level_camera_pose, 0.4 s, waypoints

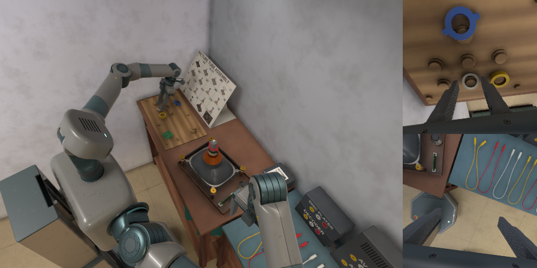R 160 765 269, 0 100 0, 63 0 -78, 128. L -244 1099 1177, -37 91 -19, 46 0 -89, 50. Base. Camera 1144, 1 76 65, 100 -2 0
R540691317500600500563500422128 L439775544463591481546500411050 B500500500

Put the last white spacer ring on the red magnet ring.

hold
